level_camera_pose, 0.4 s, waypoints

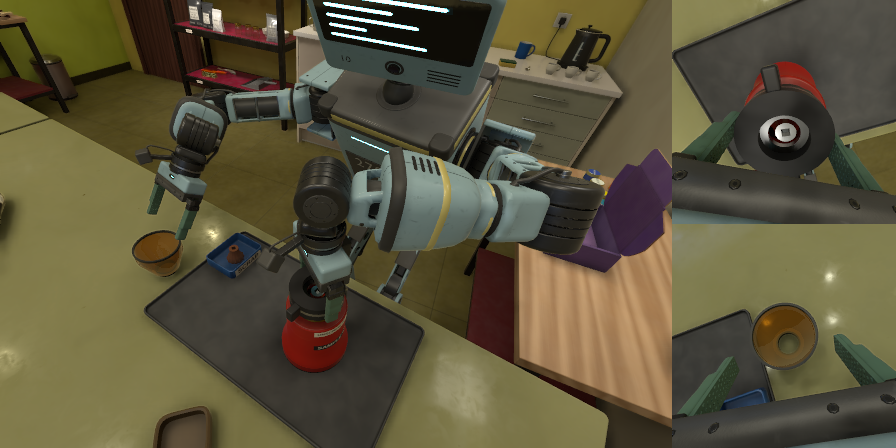R -345 500 528, -37 82 -44, -77 0 64, 110. L 3 448 324, 0 100 0, -44 0 90, 96. Base. Camera 633, 5 67 74, 100 -7 0
R414625382463582456423500564110 L501612331500600500456500590096 B500500500

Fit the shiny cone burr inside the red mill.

L501613332500600500456500590070
